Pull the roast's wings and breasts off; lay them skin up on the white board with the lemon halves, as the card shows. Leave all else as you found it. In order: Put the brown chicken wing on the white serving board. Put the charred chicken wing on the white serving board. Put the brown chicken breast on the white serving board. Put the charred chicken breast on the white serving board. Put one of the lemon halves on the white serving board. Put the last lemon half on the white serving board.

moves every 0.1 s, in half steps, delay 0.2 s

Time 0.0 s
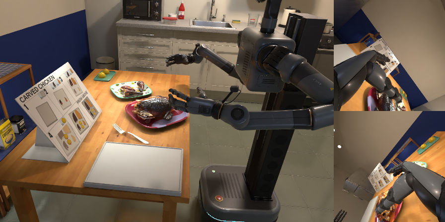C527 R522607623478499402402501522096t517487622i529606624m506607625r482607621e637631629 L524591474460494591592498540096t517513622i529394624m506393625r482393621e653584435

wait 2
R497500498504498500500
R494500494512494500500e494492527
R489500491519490499500e490484545
R485502489524488498500e486476556
R483502490531486499500e481468568
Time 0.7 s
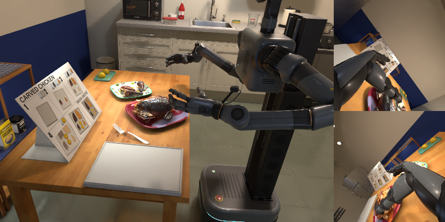C527 R520607621483509402401500517096t517487622i529606624m506607625r482607621e635629635 L523591474460494591592498540096t517513622i529394624m506393625r482393621e653584435

R483504490536482498500e476458577
R483506493540482498500e473448582
R483508497543482497500e472438581
R483508502545482498500e467432578
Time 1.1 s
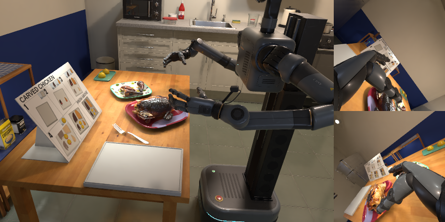C527 R517609619494532405400498505096t517487622i529606624m506607625r482607621e630620650 L523591474460494591592498540096t517513622i529394624m506393625r482393621e653584435

R484506507547482499500e466426570
R485506514545484498500e468422563
R487504518541486496500e472422553
R491502520538490499500e476428542
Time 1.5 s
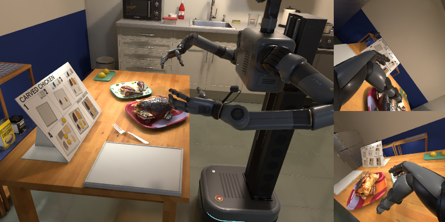C527 R514612622508564424400500490096t517487622i529606623m506607625r482607621e623605666 L523591474460494591592498540096t517513622i529394624m506393625r482393621e653584435

R491500520532492500500e480438530
R493500517526492499500e482450522
R495500513517494498500e485464514
R498498508510498499500e493480508
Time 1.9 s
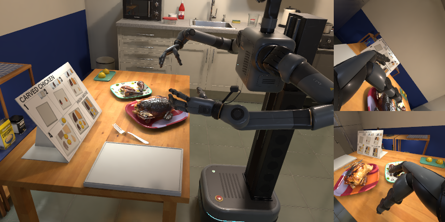C527 R512613626513579441401504484096t517487622i529606623m506607625r482607621e618591673 L523591474460494591592498540096t517513622i529394624m506393625r482393621e653584435

Re501492503
hold
hold
hold
